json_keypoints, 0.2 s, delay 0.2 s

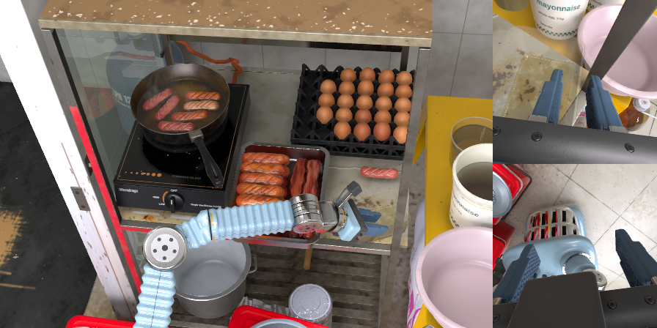R 424 -203 276, 0 0 -100, 0 -100 0, 94. L 745 233 77, 78 -27 -57, -33 -95 0, 30. Camera -12 -466 1518, 33 56 -76, 81 -58 -7
{"right": {"points": [424.4, -202.5, 396.1, 424.2, -145.5, 276.1, 424.1, -259.5, 276.1]}, "left": {"points": [651.2, 265.1, 145.7, 736.4, 209.4, 77.3, 752.8, 257.0, 77.5]}}

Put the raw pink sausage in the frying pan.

{"right": {"points": [424.4, -202.5, 396.0, 424.3, -145.5, 276.1, 424.2, -259.5, 276.0]}, "left": {"points": [683.1, 306.2, 179.2, 776.2, 251.6, 116.1, 789.1, 320.6, 114.5]}}
